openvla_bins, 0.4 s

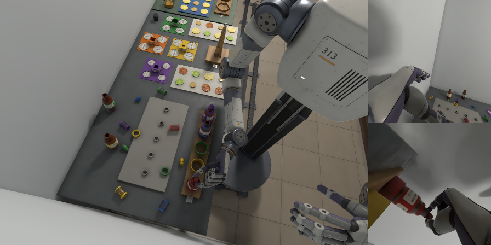R 47 198 718, -94 17 -29, 28 87 -41, 3, tips 9 38 123, 15 66 127, 6 45 63, -10 43 56, -22 42 51. L 273 163 434, -60 -34 72, 80 -15 59, 96, tips 15 11 123, 21 -104 125, 4 -104 125, -13 -105 122, -28 -103 103. Base. Camera 860, 5 -45 -89

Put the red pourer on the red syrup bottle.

128 121 116 137 160 115 63 133 115 130 128 133 127 128 127 135 128 126 134 129 126 133 128 128 128 128 128 128 255 128 128 128 128 128 128 128 128 128 128 128 128 128 128 128 128 128 128
